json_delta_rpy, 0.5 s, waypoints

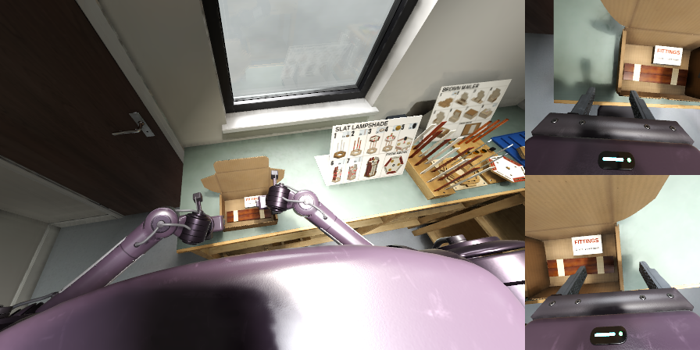R 393 -85 119, 33 0 -94, -1 -100 -1, 97. L 339 148 133, 34 0 -94, 0 -100 0, 63. Base. Head -8 58. Camera 122 -9 788, 52 -7 -85, -14 -99 0

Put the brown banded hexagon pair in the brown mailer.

{"right": {"position": {"x": -53.6, "y": -66.5, "z": 13.5}, "rotation": {"roll": -0.4, "pitch": -0.7, "yaw": 0.5}, "grip": 0.54}, "left": {"position": {"x": -0.1, "y": -1.1, "z": 0.2}}, "base": {"forward": 0.0, "left": 0.1, "turn_left": 0.0}, "head": {"pan": -0.1, "tilt": 0.0}}
